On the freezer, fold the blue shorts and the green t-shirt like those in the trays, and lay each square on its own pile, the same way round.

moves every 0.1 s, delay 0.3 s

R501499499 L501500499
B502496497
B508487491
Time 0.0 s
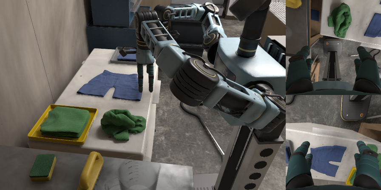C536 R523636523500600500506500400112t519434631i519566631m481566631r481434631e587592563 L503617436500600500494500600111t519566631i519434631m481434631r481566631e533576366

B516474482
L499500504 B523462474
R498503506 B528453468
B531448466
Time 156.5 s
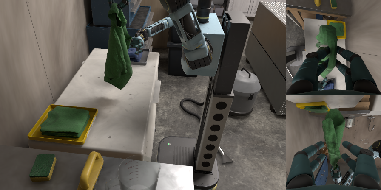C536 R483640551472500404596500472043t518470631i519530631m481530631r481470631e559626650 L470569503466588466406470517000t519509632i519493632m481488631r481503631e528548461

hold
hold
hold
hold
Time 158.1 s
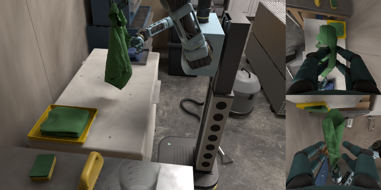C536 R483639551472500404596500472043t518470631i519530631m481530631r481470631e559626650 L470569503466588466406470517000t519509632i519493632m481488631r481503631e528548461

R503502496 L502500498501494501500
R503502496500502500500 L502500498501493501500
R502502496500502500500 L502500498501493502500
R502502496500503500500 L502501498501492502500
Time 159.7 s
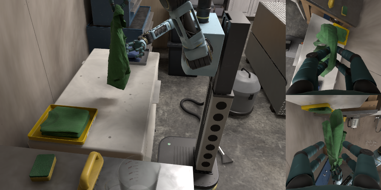C536 R485643547462500408592499462043t518470631i519530631m481530631r481470631e561628649 L471570502473588460408464484000t519509632i519493632m481489631r481503631e528547464

R503503495500503500500 L502500498502490502500
R503503495500503500500 L502500497502490502500
R503503495500503501500 L502500497502490502500e502499506
R503502495500503501500 L502501497501490502500
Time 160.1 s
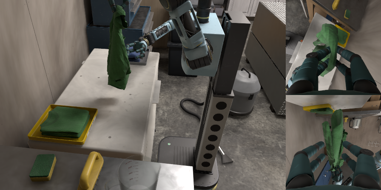C536 R486644546458500409591500458043t518470631i519530631m481530631r481470631e562629649 L471571501476587458411462473000t519509632i519493632m481489631r481503631e528547465

R503502495500503500500 L502500498501491502500
R503502495500503500500 L502500498501491501500e502498506
R502503495500503500500 L502500498502491501500
R502503496500503500500 L501501497501492501500
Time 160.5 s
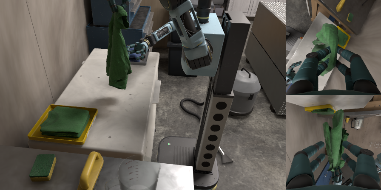C536 R486645545455500411589500455043t518470631i519530631m481530631r481470631e563632648 L472571501478588457416461463000t519509632i519493632m481489631r481503631e528547467

R502502496500503500500 L501501497501492502500
R502502496 L502501498501493502500e503500506
R503501496500502500500 L502500498501493502500
R503502496500502500500 L502500498501493501500
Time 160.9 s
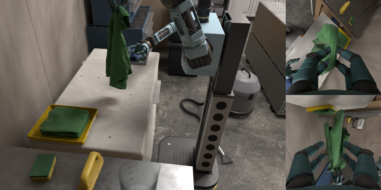C536 R487646544452500412588500452043t518470631i519530631m481530631r481470631e564634648 L472571500482588456420461454000t519509632i519493632m481489631r481503631e529547468

R503501497500502500500 L502500498501494501500
R502501497 L501500498501495501500
L501500498
hold
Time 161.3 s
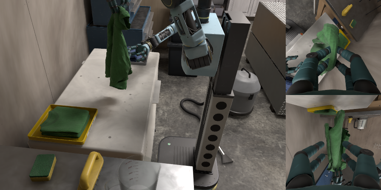C536 R487647542450500413587500450043t518470631i519530631m481530631r481470631e565636647 L472571500484588456426460446000t519509632i519493632m481489631r481503631e530547470

hold
hold
hold
hold
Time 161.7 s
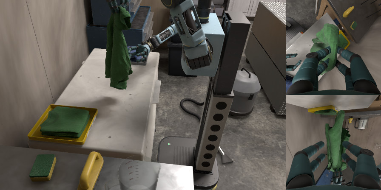C536 R487647542449500414586500449043t518470631i519530631m481530631r481470631e565637647 L472572500485588456428460444000t519509632i519493632m481489631r481503631e530547470

L501500497
hold
hold
hold
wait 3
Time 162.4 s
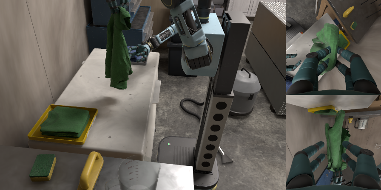C536 R487647542449500414586500449043t518470631i519530631m481530631r481470631e565637647 L472572499485588456428460444000t519509632i519493632m481489631r481503631e530547470

hold
hold
hold
hold
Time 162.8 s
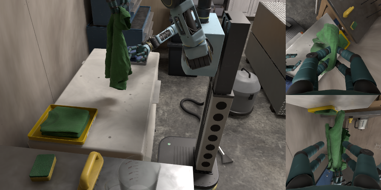C536 R487647542449500414586500449043t518470631i519530631m481530631r481470631e565637647 L472572499485588456428460444000t519509632i519493632m481489631r481503631e530547470

R495499498500499500500
R490498496500497500500
R483498495501494500500
R479498494501493500500
R476497494501491500500
R475496493501491500500e464488494
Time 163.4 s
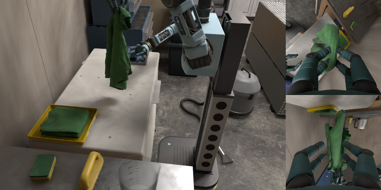C536 R485647541451499413587499451043t518470631i519530631m481530631r481470631e563637646 L472572499485588456428460444000t519509632i519493632m481489631r481503631e530547470

R474496492501490500500e463488492
R473496492500490500500e464490489
R474497493500491500500
R475497493500492500500
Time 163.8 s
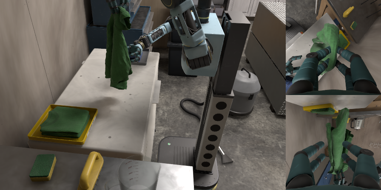C536 R476646539461500408592500461043t518470631i519530631m481530631r481470631e550633644 L472572499485588456428460444000t519509632i519493632m481489631r481503631e530547470

R479497494501493501500
R482497495501494500500
R489498496501496500500
hold
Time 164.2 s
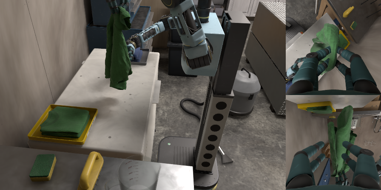C536 R469645537470500405595500470043t518470631i519530631m481530631r481470631e542631641 L472572499485588456428460444000t519509632i519493632m481489631r481503631e530546469

hold
hold
hold
R501499496500502500500t500505500i500495500m500495500r500505500
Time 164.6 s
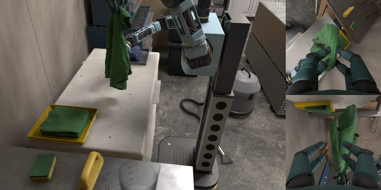C536 R465644536474500403597500474043t518470631i519530631m481530631r481470631e536630638 L472572499485588456428460444000t519509632i519493632m481489631r481503631e530546469

R501498493500505500500
R502497489500507500500i500495500m500495500r500505500
R502497487500509500500t500503500i500494499m500494499r500506499
R502497485500510501500t500509498i500486496m500486496r500514496
R501497484500511500500t500503500i500495499m500495499r500505499
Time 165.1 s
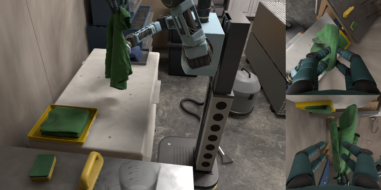C536 R465644535471500404596500471036t518474631i519526631m481526631r481474631e537631638 L472572499485588456428460444000t519509632i519493632m481489631r481503631e530546469

R501498483500512500500t500499501i500502501m500502501r500498501
R500498482499512500500t500496501i500507502
R500498481499511500500
R499498481500509500500
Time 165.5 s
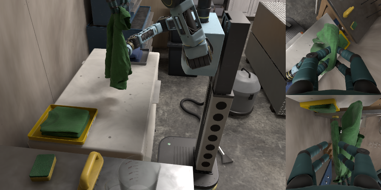C536 R465644531462500407593500462021t518480630i519517629m481517629r481482629e537633638 L472572499485588456428460444000t519509632i519493632m481489631r481503631e530546469

R498499481t500499500
R497499481500503500500
R495500482
R494499482
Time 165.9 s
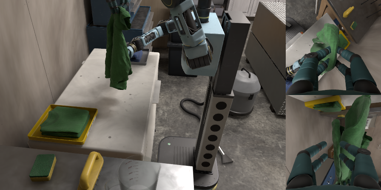C536 R464643524450500413587500450031t518476631i519524631m481523631r481477631e536639633 L472572499485588456428460444000t519509632i519493632m481489631r481503631e530546469

R493499483
R492499485
R492500487
R492500489
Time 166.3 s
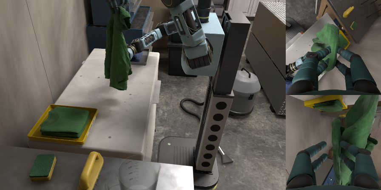C536 R463643519449500414586500449032t518476631i519524631m481523631r481477631e534641630 L472572499485588456428460444000t519509632i519493632m481489631r481503631e530546469

R492499492
R493499493
R495499496
hold
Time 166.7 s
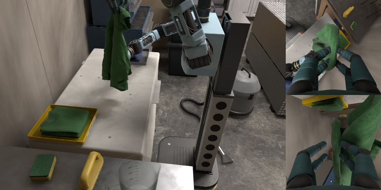C536 R460643515449500414586500449032t518476631i519524631m481523631r481477631e530642626 L472572499485588456428460444000t519509632i519493632m481489631r481503631e530546469

hold
hold
hold
hold
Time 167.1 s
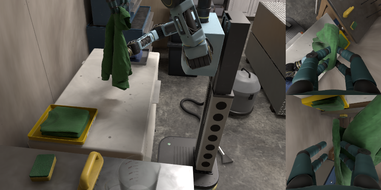C536 R458643513449500414586500449032t518476631i519524631m481523631r481477631e528641624 L472572499485588456428460444000t519509632i519493632m481489631r481503631e530546469

hold
R501500500
hold
hold
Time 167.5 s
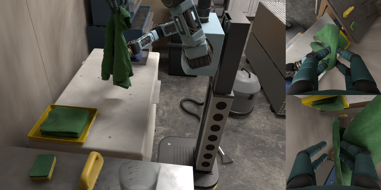C536 R458643513449500414586500449032t518476631i519524631m481523631r481477631e528641624 L472572499485588456428460444000t519509632i519493632m481489631r481503631e530546469

hold
hold
hold
hold
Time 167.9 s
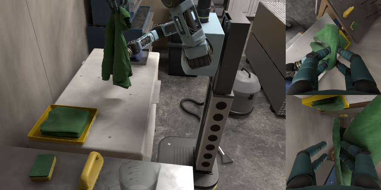C536 R458643513449500414586500449032t518476631i519524631m481523631r481477631e528641624 L472572499485588456428460444000t519509632i519493632m481489631r481503631e530546469

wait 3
R501499498
R501499496
R501500494
R500500493
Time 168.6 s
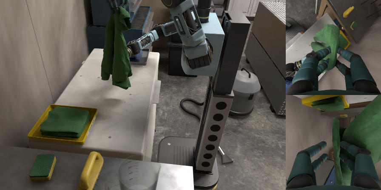C536 R458643513449500414586500449032t518476631i519524631m481523631r481477631e528641624 L472572499485588456428460444000t519509632i519493632m481489631r481503631e530546469

R500500493
R500500494
hold
R501499498
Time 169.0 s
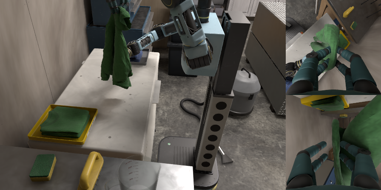C536 R458643511449500414586500449032t518476631i519524631m481523631r481477631e527642623 L472572499485588456428460444000t519509632i519493632m481489631r481503631e530546469

hold
hold
hold
hold
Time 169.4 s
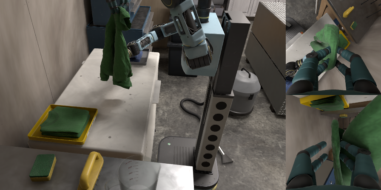C536 R457643510449500414586500449032t518476631i519524631m481523631r481477631e527642622 L472572499485588456428460444000t519509632i519493632m481489631r481503631e530546469

Rt500505500i500495500m500495500r500505500
Rm500494500
Rt500505500i500495500r500505500
Rt500505500i500495500m500494500r500505500
Rt500505500i500495500m500494500r500505500
Rt500505500i500495500m500494500r500505500
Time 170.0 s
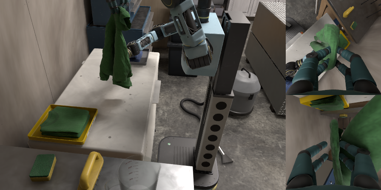C536 R457643510449500414586500449024t518480631i519520631m481520631r481480631e527642622 L472572499485588456428460444000t519509632i519493632m481489631r481503631e530546469

R501500499t500505500i500495500m500494500r500505500
Rt500505500i500495500m500494500r500505500
Rt500505500i500495500m500494500r500505500
Rt500505500i500495500m500494500r500505500
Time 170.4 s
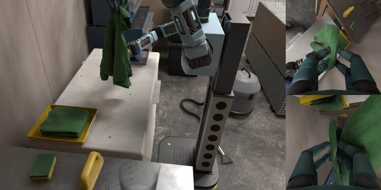C536 R457643510449500414586500449013t518485631i519515631m481513631r481485631e527642622 L472572499485588456428460444000t519509632i519493632m481489631r481503631e530546469

Rt500505500i500495500m500494500r500505500
Rt500505500i500495500m500494500r500505500
Rt500505500i500495500m500493499r500506499
Rt500506500i500494500r500508499
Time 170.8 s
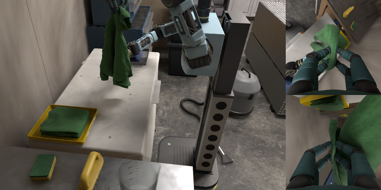C536 R457643510449500414586500449004t518491631i519510631m481508631r481490631e527642622 L472572499485588456428460444000t519509632i519493632m481489631r481503631e530546469

Ri500495499m500496498r500504498
Rt500513494i500481491m500480490r500520491
Rt500524486i500465478m500464477r500535478
Rt500532477i500456464m500455462r500545464
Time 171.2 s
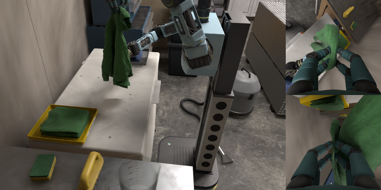C536 R457643510449500414586500449001t518493633i519510633m481507633r481490633e527642622 L472572499485588456428460444000t519509632i519493632m481489631r481503631e530546469

hold
hold
hold
hold
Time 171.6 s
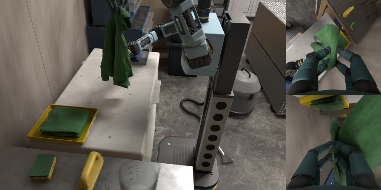C536 R457643510449500414586500449000t518493633i519509633m481506633r481490633e527642622 L472572499485588456428460444000t519509632i519493632m481489631r481503631e530546469

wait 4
R502499505502499500500 L501500499501501500500
R503499511504499499500 L500501499501503501500
R504498516506499499500 L500502499502504501500
R505498519506498498500 L500503499502505501500
R505497520507498498500 L499504499502506501500
R504496522507498498500 L499504498502507502500
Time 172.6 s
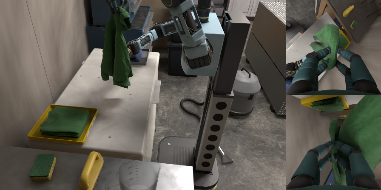C536 R458643512449502414586501449000t518493633i519509633m481506633r481490633e526640623 L472572499484589457427460445000t519509632i519493632m481489631r481503631e530546469

R505495523508498497500 L498504498503507502500
R505495524509498497500 L498504498503507502500e496503486
R506494525509497497500 L498505498503508502500
R505493526509497497500 L497506497503508502500
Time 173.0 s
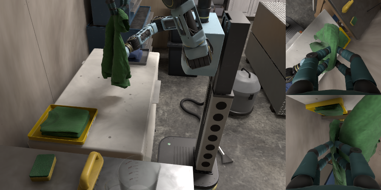C536 R459642520451511413587503451000t518493633i519509633m481506633r481490633e527627632 L471574499479589460424460450000t519509632i519493632m481489631r481503631e531546465

R505492527510497497500 L497507497503509502500
R505491528510497497500 L497506498503509502500
R505490528511497496500 L497507498503509502500
R505490528511497496500 L497507498504510502500e495506483
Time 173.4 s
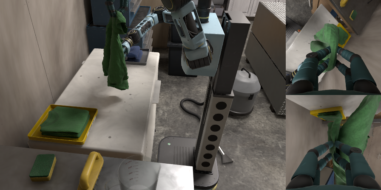C536 R460641527454520413589504454000t518493633i519509633m481506633r481490633e528616636 L470575498474590465421460455000t519509632i519493632m481489631r481503631e530546461

R505489528512497497500 L496508497504510502500e493508480
R504488528512497497500 L496508497505511502500e492509478
R504486528514498498500 L496508496506511502500e493509477
R504485528515498499500 L496508497507512502500
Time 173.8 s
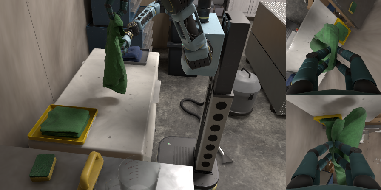C536 R462638537458531415590506457000t518493633i519509633m481506633r481490633e532599639 L468578498469591471417459462000t519509632i519493632m481489631r481503631e530547456

R505482528516498500500 L496509496508512502500
R505480528516498500500 L496510496508512502500e494514474
R505478527516499500500e521466491 L496510497508512502500e491518473
R504477526516499500500e520477495 L495510497508513502500
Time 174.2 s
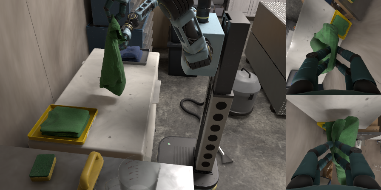C536 R463634548460546420591512461000t518493633i519509633m481506633r481490633e540580637 L466581497463591483413460471000t519509632i519493632m481489631r481503631e528551446

R504476525516499500500e518484498 L495510497508513502500
R503475524516499500500e516486497 L495510497508512502500
R503475522516499500500e514485495 L496510498508512502500
R503475519516499500500e512485493 L496510498508511501500
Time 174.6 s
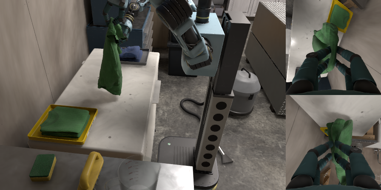C536 R464626557461558428592518465000t518493633i519509633m481506633r481490633e547570635 L464585497460591497411460480000t519509632i519493632m481489631r481503631e526556437

R503475517516499501500e511484491 L495510497508511501500
R503475515516499502500e510485491 L495510497508510501500
R503474513515500502500e509488492 L495510498508509501500
R503474512515500503500e507490494 L496509498507508501500
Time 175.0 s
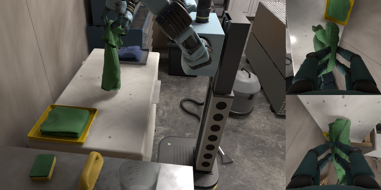C536 R465620563462568438592523469000t518493633i519509633m481506633r481490633e551567635 L462588497458591508409460488000t519509632i519493632m481489631r481503631e526560432

R503474511514501503500e505492495 L496509499507508501500
R503475510514501503500e503494495 L496509499506508501500
R503476509513501502500e501495496 L496508499506508500500
R502476508512500502500e499497496 L496508499506507500500
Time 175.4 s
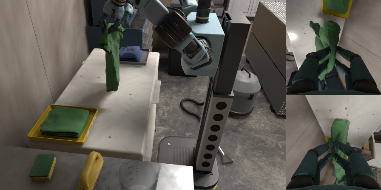C536 R465612568460577450591531474000t518493633i519509633m481506633r481490633e555563632 L460591496459589520409459494000t519509632i519493632m481489631r481503631e525565426

R502477507511500502500e497498497 L496507499506507500500
R502478506511500502500e496499497 L497508499505506501500
R502480504510500502500e496498496 L497507499504505501500
R502482503508500502500e496497495 L498506500504505501500
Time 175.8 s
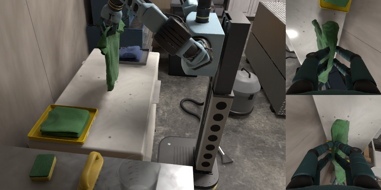C536 R466604571457582462590537478000t518493633i519509633m481506633r481490633e556561631 L458594496461587530409459499000t519508632i519493632m481489631r481503631e525569422

R502488502506500501500e497497496
hold
L501500500
hold
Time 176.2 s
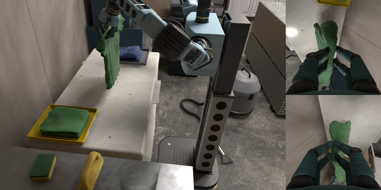C536 R466598573456585470590541482000t518494633i519509633m481506633r481490633e555560630 L457596496462585537409458502000t519508632i519493632m481489631r481503631e524573420

hold
hold
hold
L501499501
hold
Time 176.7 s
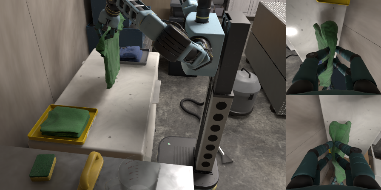C536 R466597573455585472589541483000t518494633i519509633m481506633r481490633e555560629 L457597496462585538409458503000t519508632i519493632m481489631r481503631e524574419

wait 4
R501497500 L502498500
R501492500e499493500 L502492500e499493501
R501484500e499484500 L502483500e499484501
R502475500e499476500 L501474500e499476501
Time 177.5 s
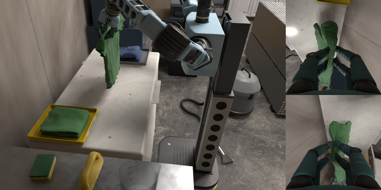C536 R466597573456585472590541483000t518494633i519509633m481506633r481490633e555560630 L457597496462585538409458503000t519508632i519493632m481489631r481503631e524573420

R502467500e499472499 L502467500e498471502
R502465500e499471499 L502466500e498470503
R501467500e499471499 L502467500e499470502
R501471500e499472499 L501471500e499471501
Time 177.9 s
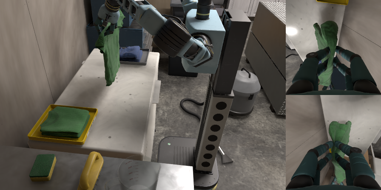C536 R466591573455585472589541483000t518494633i519509633m481506633r481490633e555556629 L457591496462585538409458503000t519508632i519493632m481489631r481503631e524569420

R501472500e499472500 L501472500500500500500e499472501
R501474500e499473500 L501474500e499473500
R501479500e499474501 L501479500e499475499
R501487500e499482501 L501487500e499483499
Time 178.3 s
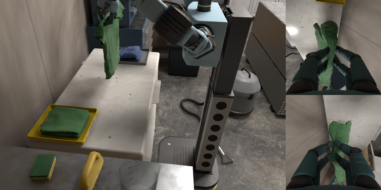C536 R466579573456585472590541483000t518494633i519509633m481506633r481490633e555544629 L457579497463585538409458503000t519508632i519493632m481489631r481503631e524557420

hold
hold
hold
hold
